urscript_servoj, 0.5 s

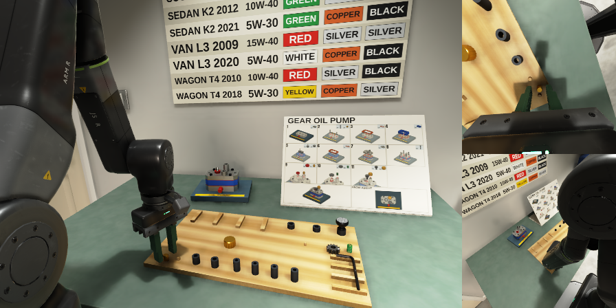R joints -8 39 121 1 19 123, 371 -18 34, 0 1 -100, -90 43 0, 29. Torso joints 529. Base. Camera -94 -308 410, 93 25 -28, 24 -97 -5
servoj([-0.1462, 0.6826, 2.1186, 0.0259, 0.3384, 2.1410])
rq_move(189)
set_torso([0.529])
set_base([0.000, 0.000, 0.0000])

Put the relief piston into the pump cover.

servoj([-0.1547, 0.6831, 2.1292, 0.0002, 0.3262, 2.1824])
rq_move(255)
set_base([0.000, 0.000, 0.0001])
